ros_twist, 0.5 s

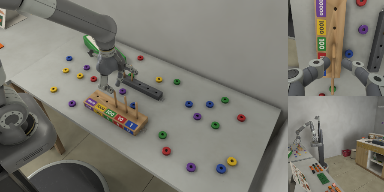R 451 -50 170, 3 1 -100, 97 25 4, 21, tips 0 -24 176, 30 112 167, 0 21 178, -30 112 167. Base. Camera 94 -692 880, 43 53 -73, 77 -64 -2

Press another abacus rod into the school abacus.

twist: {linear: {x: 0.038, y: 0.013, z: -0.013}, angular: {x: -0.01, y: 0.04, z: 0.00}}
gripper: {position: 0.024}
thumb: {thumb_x: 0.000, thumb_y: 0.000, thumb_z: 0.000}
index: {index_x: 0.000, index_y: 0.018, index_z: -0.015}
middle: {middle_x: 0.000, middle_y: 0.000, middle_z: 0.000}
ring: {ring_x: 0.000, ring_y: 0.017, ring_z: -0.015}
cmd_vel: {linear: {x: 0.000, y: 0.000}, angular: {z: 0.000}}
